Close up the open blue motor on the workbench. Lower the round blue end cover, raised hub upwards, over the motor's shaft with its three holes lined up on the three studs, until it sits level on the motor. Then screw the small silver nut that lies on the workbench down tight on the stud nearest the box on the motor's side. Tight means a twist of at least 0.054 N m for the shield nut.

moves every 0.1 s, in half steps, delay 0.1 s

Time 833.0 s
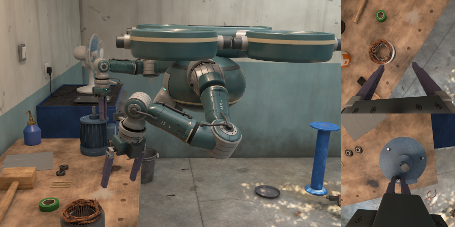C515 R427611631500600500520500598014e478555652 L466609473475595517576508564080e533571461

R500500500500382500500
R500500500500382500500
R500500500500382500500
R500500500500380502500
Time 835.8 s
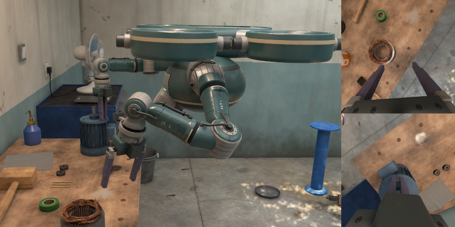C515 R427610632500600500437500423010e478552653 L466609473475595517576508564080e533571461

R500500498500620500500e500498500
R500500498500620500500
R500500498500618500500
R498500498500618500500
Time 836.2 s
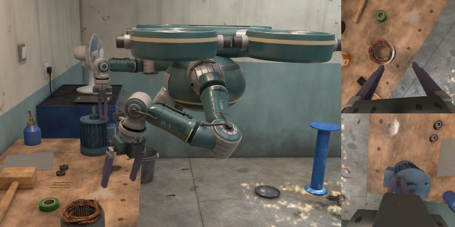C515 R427610632500600500400500496010e478553653 L466609473475595517576508564080e533571461

R498500498498620500500
R498500498498620500500
R498500498500620500500
R498500498500618500500e498500498
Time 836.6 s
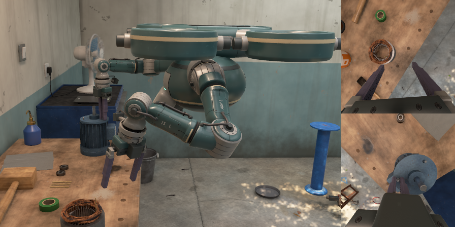C515 R427611632500600500430500571010e478554653 L466609473475595517576508564080e533571461

R498500498498618500500
R498500498498618502500
R498500498500620500500
R498500500500620500500
